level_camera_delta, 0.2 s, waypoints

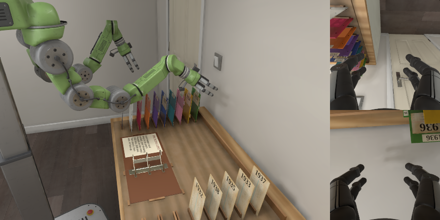R 220 467 1146, 81 56 19, -22 -1 97, 93, tips 18 -55 147, 18 54 147, -18 55 147, -18 -55 147. L -198 432 1415, 41 91 10, -24 0 97, 94, tips 18 55 147, 18 -55 147, -18 -55 147, -18 54 147. Base. Camera 719, -1 46 89, 100 1 0

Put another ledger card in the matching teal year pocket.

R492501445499500502501t500499500i500500500m500500500r500500500 L500500500500500500501t500501500i500500500m500500500r500500500 B500500500
